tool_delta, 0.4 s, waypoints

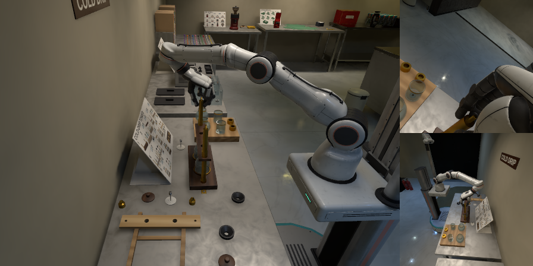R 19 534 1150, 4 100 3, 99 -4 13, 16, tips 22 48 177, 34 85 178, 8 85 178, -15 60 79, -31 59 72. Base. Camera 840, 2 53 85, 100 -3 0

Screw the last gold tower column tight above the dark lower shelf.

R500500500500500500510t500496500i499504500m501504500r500498507l501498506 B500500500
